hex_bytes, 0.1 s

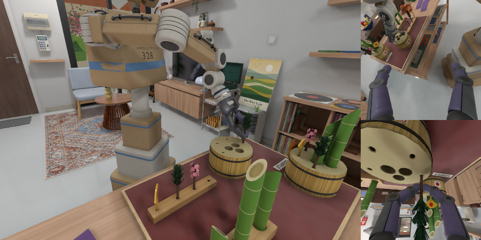R 236 291 561, 46 76 -45, 70 0 71, 2, tips 0 -8 146, 0 10 146. L 133 134 978, -14 65 -75, -83 33 45, 126, tips 0 75 146, 0 -74 147. Base. Camera 421, 1 39 92, 100 -2 0

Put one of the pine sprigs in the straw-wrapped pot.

81F801824800800800FFF800800800800800800800800800800800800000800800800800800800800800800
